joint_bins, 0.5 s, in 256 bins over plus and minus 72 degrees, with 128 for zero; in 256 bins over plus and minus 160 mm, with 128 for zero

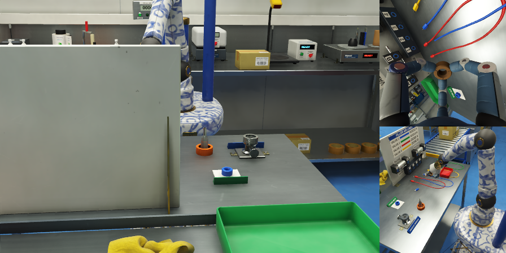R joints 34 8 15 125 -13 9 -129, 525 -175 995, 58 -22 -79, -35 81 -48, 28, tips 0 -22 132, 20 11 132, -18 10 132. Torso joints 496. Base. Camera 1826 -144 1400, -94 11 -32, 11 99 1

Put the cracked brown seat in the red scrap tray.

158 153 140 89 140 171 92 24 128 128 128 127 127 127 128 128 128 128 128 128 128
